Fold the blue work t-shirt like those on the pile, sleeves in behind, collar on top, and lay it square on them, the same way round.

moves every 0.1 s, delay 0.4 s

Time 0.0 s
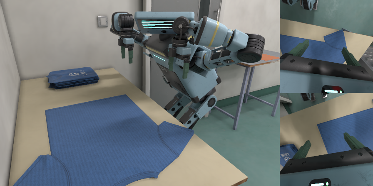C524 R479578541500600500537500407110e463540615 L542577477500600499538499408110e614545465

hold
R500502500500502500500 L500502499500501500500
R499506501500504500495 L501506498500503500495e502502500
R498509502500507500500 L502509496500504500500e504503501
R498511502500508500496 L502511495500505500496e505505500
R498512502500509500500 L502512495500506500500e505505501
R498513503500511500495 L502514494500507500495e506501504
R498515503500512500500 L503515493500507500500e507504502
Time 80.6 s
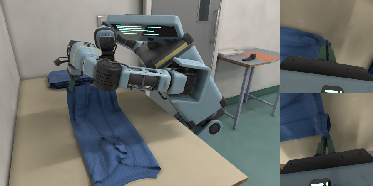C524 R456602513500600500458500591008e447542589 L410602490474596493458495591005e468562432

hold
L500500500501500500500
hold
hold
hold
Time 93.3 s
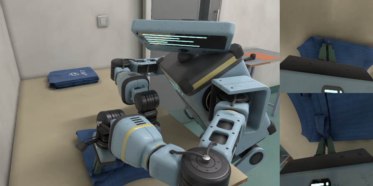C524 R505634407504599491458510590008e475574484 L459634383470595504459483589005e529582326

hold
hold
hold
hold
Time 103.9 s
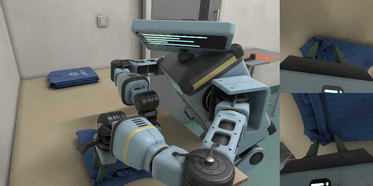C524 R506635405506599487458514590050e475576484 L459634382470595504459483589050e530582326

R500483500 L500483499498500499500
R500481500 L500481500498500499500
R499480502 L499479502496500498500
R497478504 L498478504495500497500
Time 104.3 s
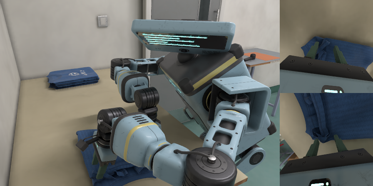C524 R506630405506599487458514590050e475574484 L460630382470595503459484590050e530581325

R496477508499500500500 L496476508494500498500
R494477511 L495477511494500498500e481483515
R493480513 L494479514494500497500e480481517
R493483514499500499500 L494483515494500497500e479485519
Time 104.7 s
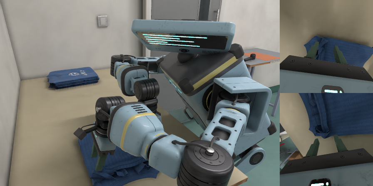C524 R505622406506599487458514590050e475570485 L460621382472596499458489590050e528577327

R493486515 L493487516494500496500
R492489515498500499500 L493489517494500495500
R492491516498500499500 L493491517495500495500
R492493517498500499500 L492493517495500496500
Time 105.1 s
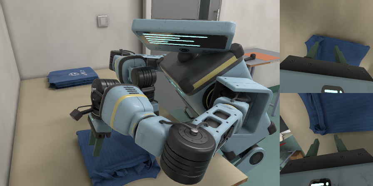C524 R503612411506599486458515590050e474565490 L457611387476597491458498591050e520570333

R493495516 L493495517495500496500
R493496515499500499500 L493497516496499497500
R494497513499500499500 L494498514497499497500e489490519
R495499511 L495499511497500498500e493488515
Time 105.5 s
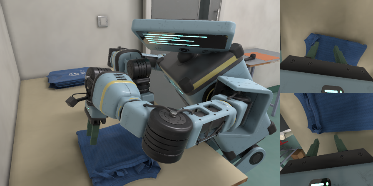C524 R500608417507598483459518589050e471563498 L455607394482597483458508591050e511566343

L498499506e496495508
R499500502 Le499499502
hold
R500500500
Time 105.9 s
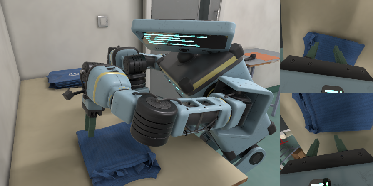C524 R497606424509598481459521589050e469564506 L452605401488596477458516589050e504563352

R500500501 L499500501
R497500506499500500500 L496500506500500499500
R495500512 L494501513
R493501517 L492501519499500499500
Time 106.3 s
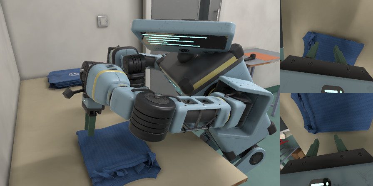C524 R496606425509598481459520589050e469564508 L451605402488596476459517589050e504561354

R492503520 L491502521
R491504522499500499500 L489504523499500499500
R490505523499500499503 L488506524498500499503
R489507525 L488507526498500499500
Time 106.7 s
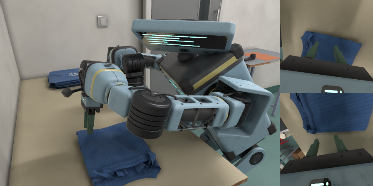C524 R495606429509598480459521589050e468565511 L450606406489596476459518589050e502561357

R490509526499500500500 L488509526499500499500
R490511525499500499500 L488511526499500499500
R490512524499500499500e503508530 L489512525498500498500e492504532
R491513522 L489513524e492505532
